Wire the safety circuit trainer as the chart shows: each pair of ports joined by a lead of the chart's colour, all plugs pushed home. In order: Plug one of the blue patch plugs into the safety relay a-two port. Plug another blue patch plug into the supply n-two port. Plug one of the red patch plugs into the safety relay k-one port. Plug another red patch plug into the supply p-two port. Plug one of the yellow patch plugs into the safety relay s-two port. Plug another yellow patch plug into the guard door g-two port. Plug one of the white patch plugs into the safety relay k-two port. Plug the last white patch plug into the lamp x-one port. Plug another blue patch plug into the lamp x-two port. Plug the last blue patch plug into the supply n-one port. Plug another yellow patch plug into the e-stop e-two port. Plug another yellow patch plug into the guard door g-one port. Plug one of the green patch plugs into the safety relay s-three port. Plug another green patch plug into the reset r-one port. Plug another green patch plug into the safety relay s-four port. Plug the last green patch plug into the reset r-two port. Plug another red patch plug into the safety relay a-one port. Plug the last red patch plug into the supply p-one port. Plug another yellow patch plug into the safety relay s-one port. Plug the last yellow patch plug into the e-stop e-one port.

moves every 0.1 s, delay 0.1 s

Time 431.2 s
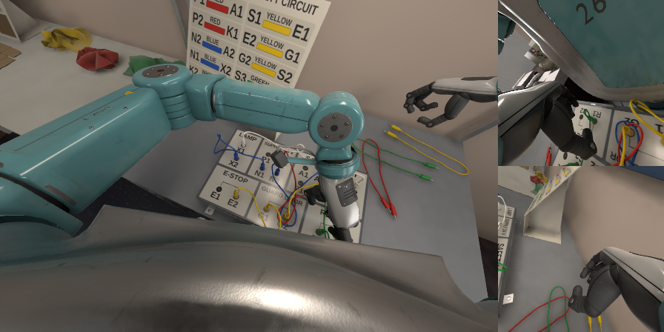C564 R609585330483598493463500593009t517529607i518564607m506543574e632540241 L536592269500600498452502588032t515485608i516420609m506456574e463552313

L465487528498482502500
L464489529498482502500
L463491529499482502500e449500501
L463493529499482502500e448500497
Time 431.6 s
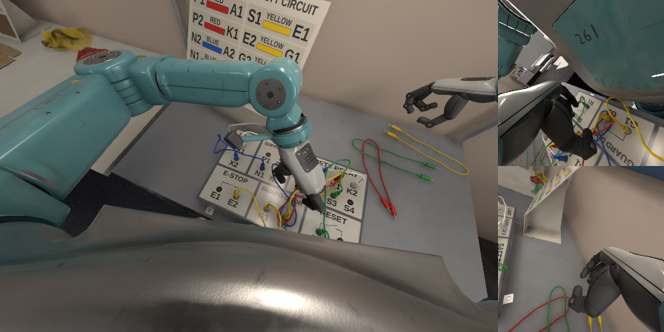C564 R609585330483598493463500593009t517529607i518564607m506543574e632540241 L521586281499600496430502572032t515485608i516420609m506456574e441549318

L463495529499482502500e448496494
L463495529499482501500
L463496529499482501500
L463497529499482501500
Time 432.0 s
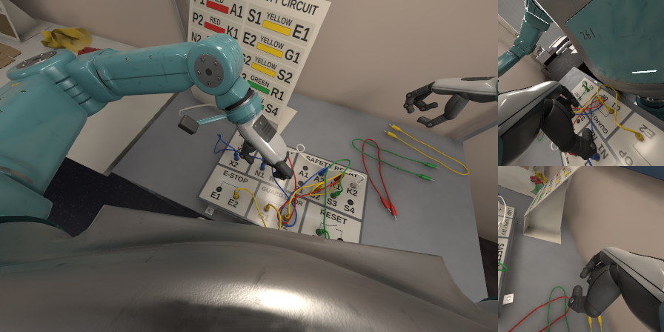C564 R609585330483598493463500593009t517529607i518564607m506543574e632540241 L505584293499600494413502550032t515485608i516420609m506456574e418548315

L463498529498482502500
L463498529498481502500
L463498529499481501500
L462498529499482501500
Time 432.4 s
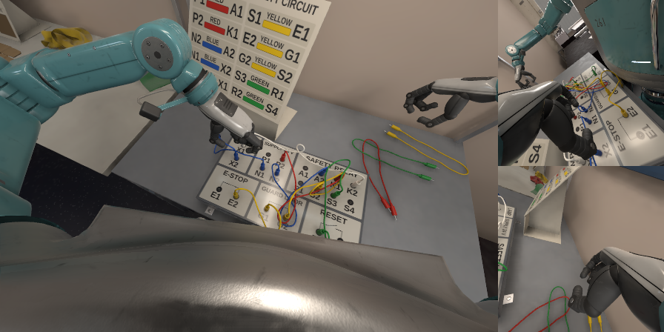C564 R609585330483598493463500593009t517529607i518564607m506543574e632540241 L489583305499600491403501524032t515485608i516420609m506456574e399546307

L462499529499482501500
L462500529499482501500e471490475
L463500530499482500500
L463500530498482500500
